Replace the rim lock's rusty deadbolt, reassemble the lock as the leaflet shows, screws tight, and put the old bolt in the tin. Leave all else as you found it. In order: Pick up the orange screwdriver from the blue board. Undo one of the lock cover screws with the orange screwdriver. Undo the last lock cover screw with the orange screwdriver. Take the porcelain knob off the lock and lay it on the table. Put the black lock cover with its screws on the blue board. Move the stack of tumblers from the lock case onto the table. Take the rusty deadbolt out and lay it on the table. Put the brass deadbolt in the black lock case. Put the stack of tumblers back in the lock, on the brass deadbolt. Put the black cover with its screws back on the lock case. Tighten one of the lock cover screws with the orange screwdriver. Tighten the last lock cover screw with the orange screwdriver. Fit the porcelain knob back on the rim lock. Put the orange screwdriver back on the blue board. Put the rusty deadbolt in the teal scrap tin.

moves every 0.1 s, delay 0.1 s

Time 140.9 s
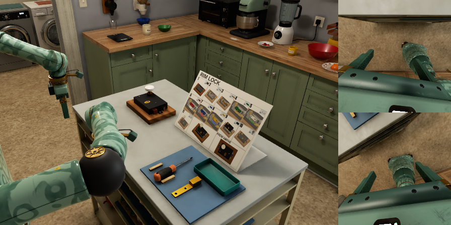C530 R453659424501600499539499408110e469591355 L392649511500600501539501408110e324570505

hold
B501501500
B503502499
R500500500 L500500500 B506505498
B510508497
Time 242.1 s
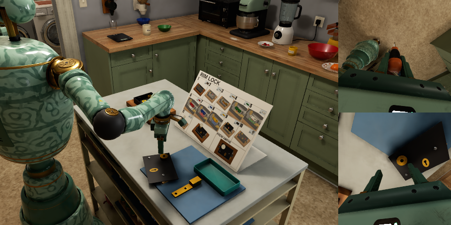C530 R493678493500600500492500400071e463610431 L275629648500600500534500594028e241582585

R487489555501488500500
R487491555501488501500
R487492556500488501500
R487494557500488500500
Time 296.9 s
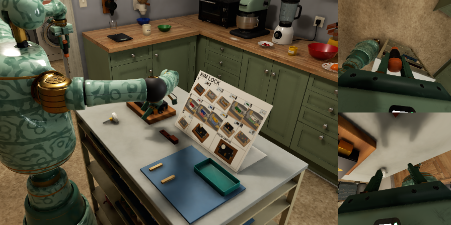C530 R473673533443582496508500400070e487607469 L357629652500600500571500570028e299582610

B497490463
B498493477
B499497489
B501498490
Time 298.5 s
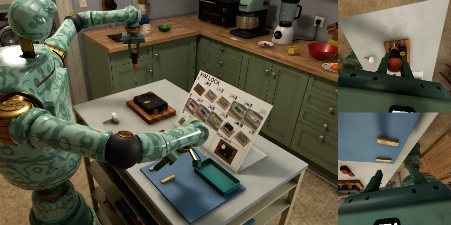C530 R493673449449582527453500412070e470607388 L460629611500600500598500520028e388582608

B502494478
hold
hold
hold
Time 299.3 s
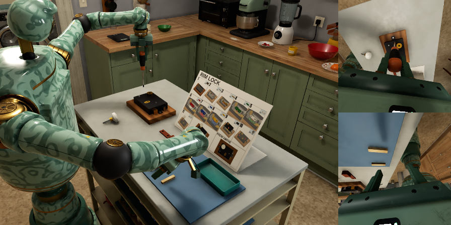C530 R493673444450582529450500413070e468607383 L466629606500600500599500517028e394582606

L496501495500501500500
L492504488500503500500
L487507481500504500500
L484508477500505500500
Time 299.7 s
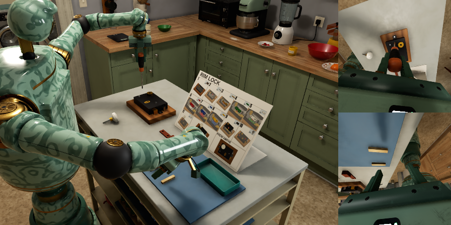C530 R493673444450582529450500413070e468607383 L463631602500600500599500513028e391585607

L488509483499505500500
L493509491499503501500
L497506496
L499501499500501500500
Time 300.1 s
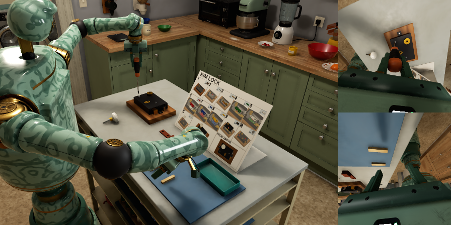C530 R493673444450582529450500413070e468607383 L459635597500600500600500508028e388589607

L500499500
hold
L500500500
L501503500
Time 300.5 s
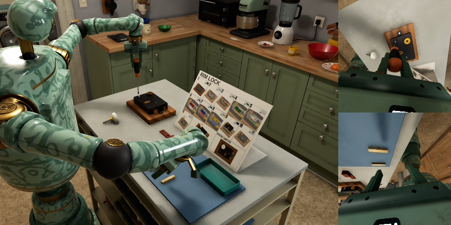C530 R493673444450582529450500413070e468607383 L459635597500600500600500507028e388589607

L502506500
L502504500
L501501500
L499503499
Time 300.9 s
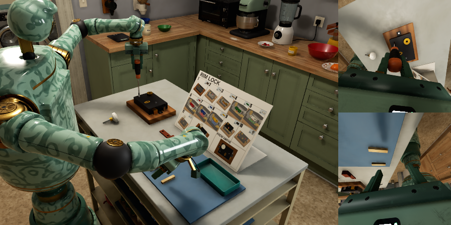C530 R493673444450582529450500413070e468607383 L460637597500600500600500508028e389589607

L499506499500504500500
L499505500500523500500
L499504501500544500500
L499504502500553500500
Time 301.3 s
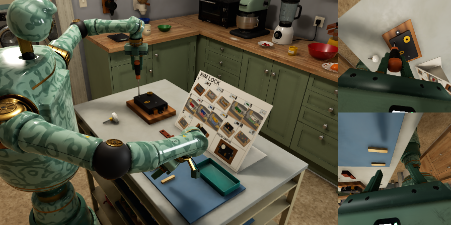C530 R492673443450582529450500413070e468607383 L460637597500600500596500474028e389590607

L499504502500555500500
L499504502500555500500
L499504503500555500500e500509502
L499504503500555499500e500507500
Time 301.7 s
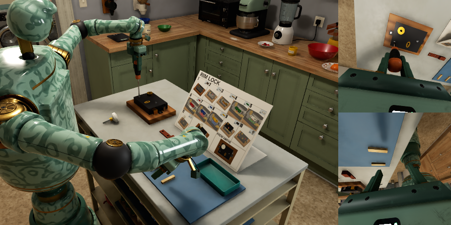C530 R492673444450582529450500413070e468607383 L460637597500600499546499411028e389591608

L499504502501555499500e499504501
L500503501501556499500e501502500
L500503502501555500500
L501503502501555500500
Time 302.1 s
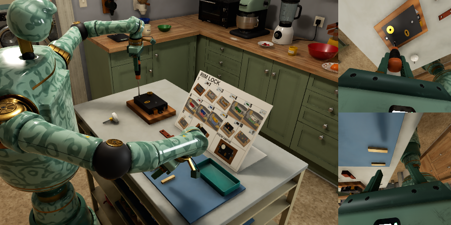C530 R492673444450582529450500413070e468607383 L460638597500600499464499407028e389592608

L501503502501555499500
L500503502501556499500
L501503502501556499500
L501503501501555499500
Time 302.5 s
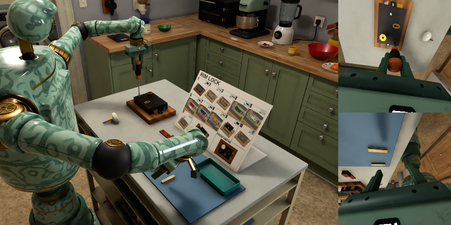C530 R492673444451582529450500413070e468607383 L460638598500600499407499464028e389592608

L501503501501555499500
L501503501501555499500
L501503500501555499500
L500503500500555499500e500506502
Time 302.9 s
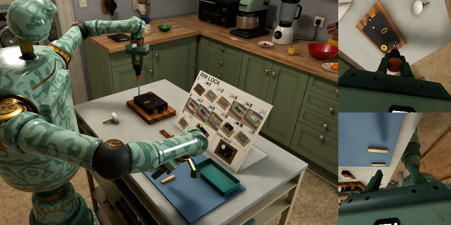C530 R492673444450582529450500413070e468607383 L461638597499600500411499545028e390591608

L500503500500555499500
L500503500500555498500
L500503500500555499500
L500503500500555499500
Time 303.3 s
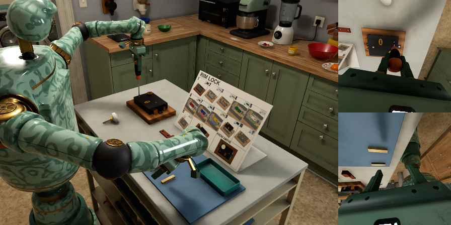C530 R492673444450582529450500413070e468607383 L461638597500600500473500596028e390593608

L500503500500552499500
L499503500500532499500
L500503501500511499500
L500503501
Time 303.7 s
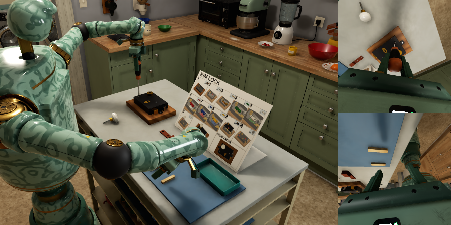C530 R492673444450582529450500413070e468607383 L461638597500600500522500597028e390593608

hold
hold
L499500500500496500500
L499497500500489500500
L499497500500470500500
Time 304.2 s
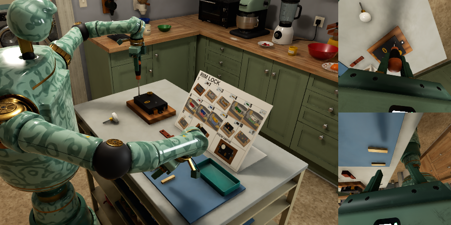C530 R493673444450582529450500413070e468607383 L461638597500600500518500598028e390593608

L499498500500452500500
L500499500501445500500
L500499501501444501500e501501501
L500499501500444501500
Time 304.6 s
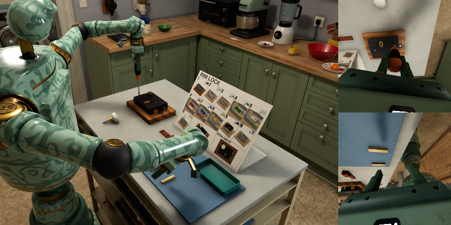C530 R493673444450582529450500413070e468607383 L461637597500600500450500587028e390593608

L499500501500444500500
L499499500500444500500
L499499500501444500500
L499499500501443501500
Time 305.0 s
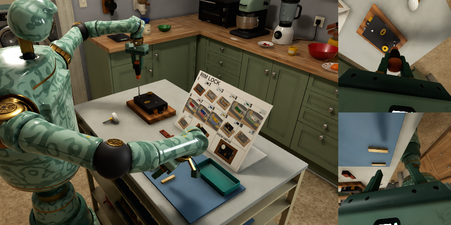C530 R493673444450582529450500413070e468607383 L460637597500600500402500519028e389592608

L499499500500444501500
L499500500500444500500
L499500500500444500500e500503501
L499499500500443500500
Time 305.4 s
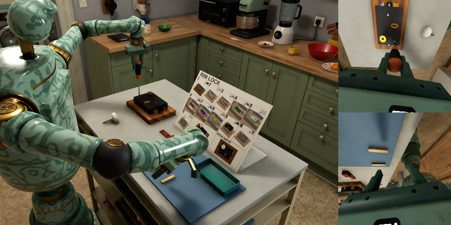C530 R493673444450582529450500413070e468607383 L460637597500600500422500438028e389592608

L499500500500443501500
L499500500500444500500
L499499499501444500500
L499499499501443500500
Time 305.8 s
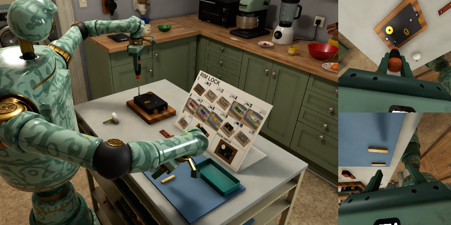C530 R493673444450582529450500413070e468607383 L460637597500600500496500400028e389591608

L500500499500443500500
L500500499500444500500e500499500
L499500500500444500500
L499499500500444500500
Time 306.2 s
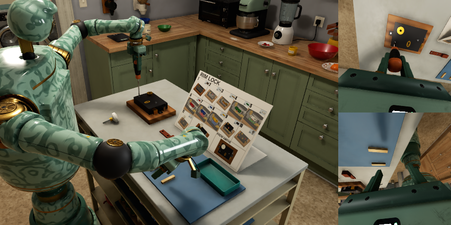C530 R493673444450582529450500413070e468607383 L460637597500600500574500433028e389590608

L500500500500448500500
L500502500500467500500
L500504500500493500500
L499504500501523500500e501506501
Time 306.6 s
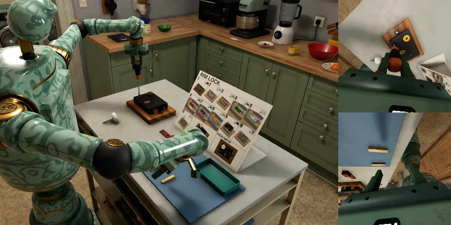C530 R493673444450582529450500413070e468607383 L460638597500600499599500486028e389589607

L499503501501546500500
L499503502500556500500
L499503502500558500500
L499503501500559499500
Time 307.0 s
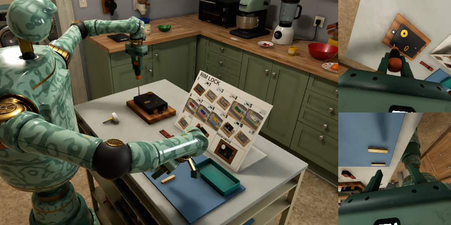C530 R493673444450582529450500413070e468607383 L460638597500600499569499428028e389591608

L499503501501558499500
L500503501501558500500
L501503502500559500500
L501503502500559500500e501504501
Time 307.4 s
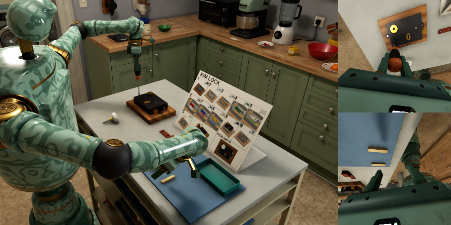C530 R492673444450582529450500413070e468607383 L460638597500600500489500401028e389591608

L500503501501559499500
L500503501501559499500
L500503501500559499500
L501503501500559499500
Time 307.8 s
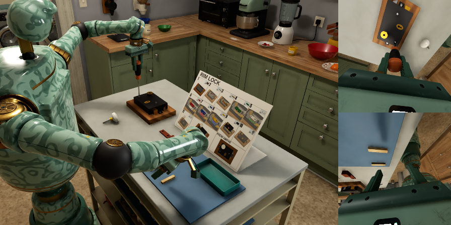C530 R492673444450582529450500413070e468607383 L460638597500600500417500445028e389592608

L500503500500559499500
L500503500500558499500
L500503500500558499500
L500503500500558499500
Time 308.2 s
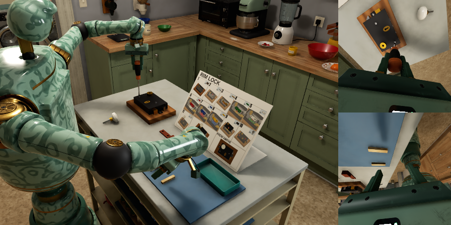C530 R493673444450582529450500413070e468607383 L460638597500600500404500529028e389592608

L500503499500559499500e500504501
L500503499500559499500
L500503499500559499500
L499503500500559499500
